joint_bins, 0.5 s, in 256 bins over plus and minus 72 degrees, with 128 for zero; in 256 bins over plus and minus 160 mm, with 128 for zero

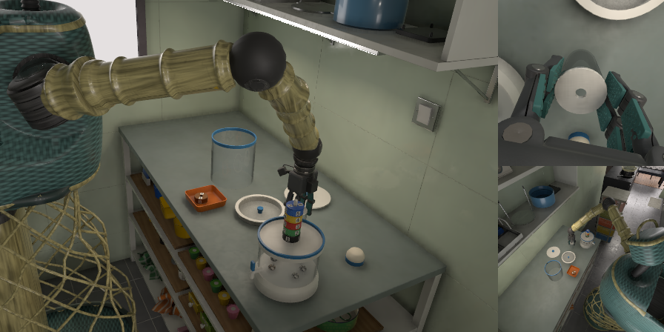R joints 113 34 33 98 -71 -46 -68, 759 -265 100, 0 0 -100, 91 40 0, 53. Torso joints 780. Base. Camera 162 -1319 884, 33 82 -47, 94 -33 7

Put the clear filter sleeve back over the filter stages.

139 133 129 133 132 120 125 99 127 128 128 128
